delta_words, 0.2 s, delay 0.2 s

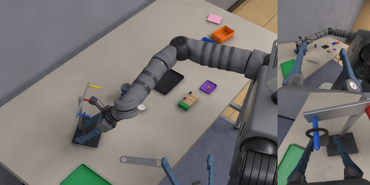R -111 1336 1093, -64 76 11, 17 0 98, 72. L 231 1025 746, -11 7 99, 99 -3 11, 124. Camera 2233, 6 71 71, 100 -8 0

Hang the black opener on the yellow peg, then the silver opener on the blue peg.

R right 0 close 40
